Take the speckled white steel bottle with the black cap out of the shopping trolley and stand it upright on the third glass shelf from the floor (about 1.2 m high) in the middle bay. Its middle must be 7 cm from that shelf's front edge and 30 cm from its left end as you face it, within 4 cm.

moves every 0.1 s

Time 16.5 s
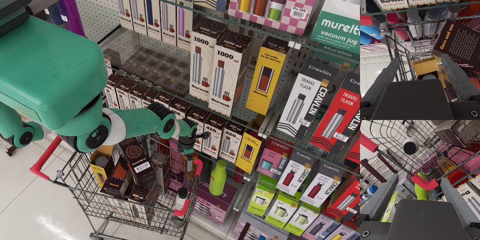C550 R514795432501600502475498597080e489684403 L410794482525588541586500448080e366712410

R500500500500500500484
R498504501503503502500 L501499500
R495509503508508505500 L501497500
R487518503516517509500 L502494499502501499500
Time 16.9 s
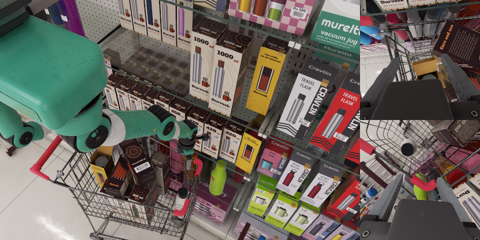C550 R513796433498600506480494598064e489686402 L410793482525588541586500448080e366712410

R479525504524526512500 L503490499503501498500
R478527505527531513500e487535458 L505488498504502498500
R488518509525528509500e472544451 L504488498503501498500
R499506514522523504500e467541455 L504490499503501498500
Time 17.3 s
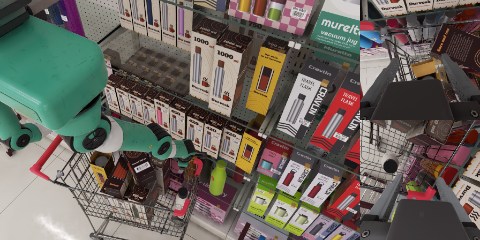C550 R507804435493594534512467594064e487695391 L411790481527586544585500447080e365712407

R507497517519519500500 L503492499502501498500
R511493518517517498500 L503493499502501498500
R512493518516517498500 L503493499502501499500
R511493515517523498500 L504490499503502498500
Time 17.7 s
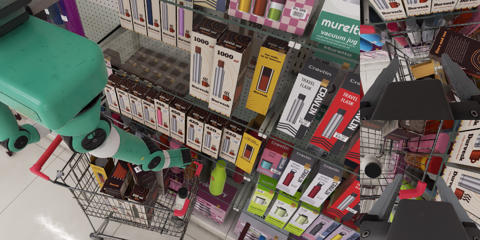C550 R510802440502586552529450582064e480702382 L412787481529584546584500446080e364712405

R509494511519531499500 L505486499504502498500
R505496503519537500500 L505482498505502497500
R502497497517540502500 L505481497505502497500
R503496490515541501500 L506479497505502496500
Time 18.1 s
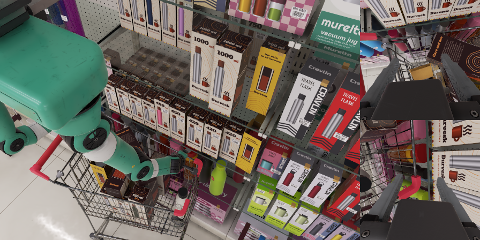C550 R512801442525574562556437554064e471707376 L414782480532581549583500444080e362711403

R505494485514541500500 L506479496505503496500
R508488482515541499500 L506478496505503496500
R510482482516540498500 L506478495505503497500
R509477483518538498500 L506478496505502496500
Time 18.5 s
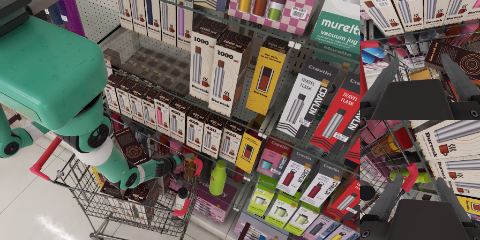C550 R515797437552564556571431513064e461710370 L415775479537577552581500442080e359711399

R506474485520537499500 L505477495505502496500
R504472484522536500500 L505477495505502496500
R504471483523536501500 L505476494505503496500
R505472479522537503500 L505476495505503496500
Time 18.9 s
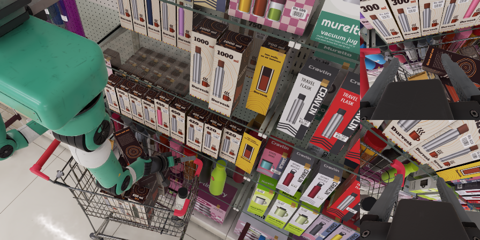C550 R516788432572553545568433469064e455711366 L417767477542572555580500440080e356710396

R504475476522538506500 L504476495505503496500
R502480471520540510500 L504475494505502496500
R498485468520541514500 L504475494505502496500
R492492468518543520500 L504474493505502496500
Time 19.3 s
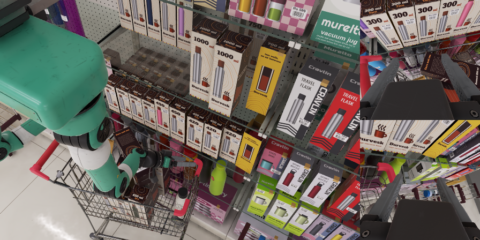C550 R517782423581553522551452428064e453712363 L418759475546567558578500438080e353709393

R486497470518543525500 L503474493504502496500
R478497478519541532500 L503473493504502496500
R472495487521538537500 L503473493504503496500
R473491498520530535500 L503478494504502497500
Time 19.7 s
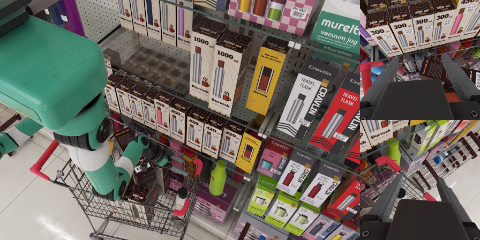C550 R510781415564577503523484404064e452712361 L419751473550563560577500436080e350707390

R479489506517521528500 L502483496504502498500
R488490507511511518500 L501490497
R494494505506505509500
hold
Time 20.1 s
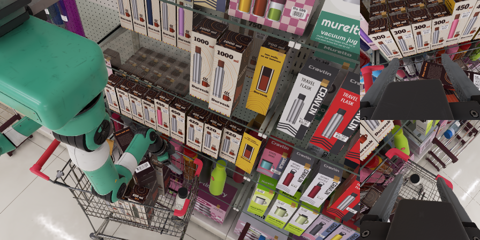C550 R506778417548588505511500401064e452712360 L419748472552560561576501435080e348706388

hold
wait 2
R500502500 L500502500
R500507500e500507500 L500507500e501507500
R500514500e500514500 L500514500e501514500
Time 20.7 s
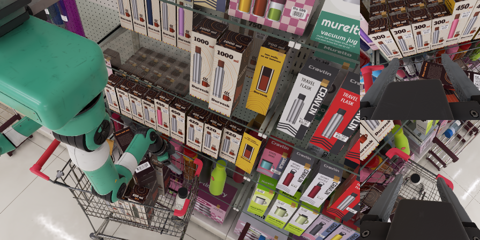C550 R506778417547588505511500401064e453712360 L419748472552560561576501435080e348707388

R500522500e500522500 L500521500e501522500
R500528500e500526500 L500528500e501526500
R500532500e500528501 L500532500e501528500
R500533500e500528501 L500533500e501529500
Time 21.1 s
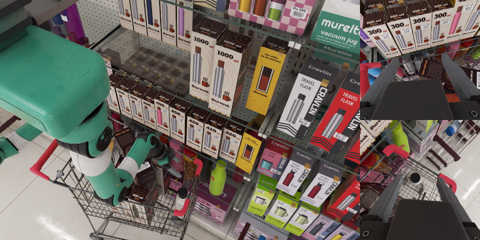C550 R506786417547588505511500401064e453720360 L419756472552560561576501435080e348714388

R501531500e500528500 L500531500e501528500
R500529500e500528500 L500530500e501528500
R500527500e500528500 L500527500e500528500
R500527500e500528500 L500527500e500528500
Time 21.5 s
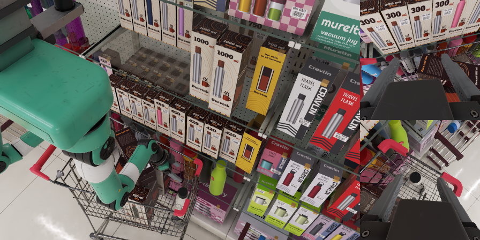C550 R506796417548588505511500401064e453728360 L419766472552560561576501435080e348723388

R500528500e500528500 L500527500e500528500
R500529500e500528500 L500529500e501528500
R500528500e500528500 L500528500e501528500
R500527500e500528500 L500527500e501528500
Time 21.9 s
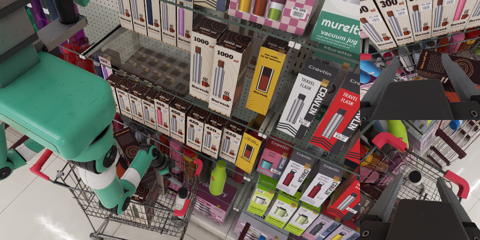C550 R506805417547588505511500401064e453737360 L419775472552560561576501435080e348732388

R500526500e500528499 L500526500e500528500
R500527500e500528499 L500528500e500528500
R500528500e500528500 L500528500e500528500
R500528500e500528500 L500528500e500528500
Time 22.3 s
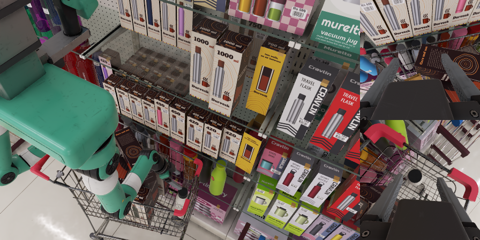C550 R506814417547588505511500401064e453746360 L419784472552560561576501435080e348741388

R500528500e500528500 L500528500e500528500
R500526500e500528499 L500526500e500528499
R500521500e499528499 L500522500e500528499
R500515500e499521499 L500515500e500521499
